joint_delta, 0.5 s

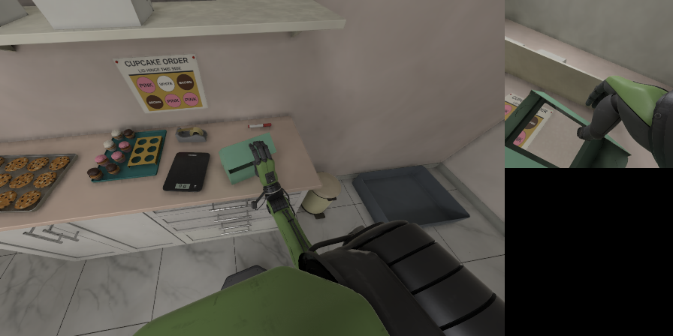R joints -9 5 96 43 6, 518 -170 175, 100 8 5, -5 2 100, 50, tips 15 13 124, 21 76 125, 4 80 125, -13 80 122. Torso joints 799. Base. Camera 119 -25 645, 56 -20 -80, -34 -94 0

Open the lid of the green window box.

R508502487515510484t500507500i500490500m500490500r500490500 B500500500
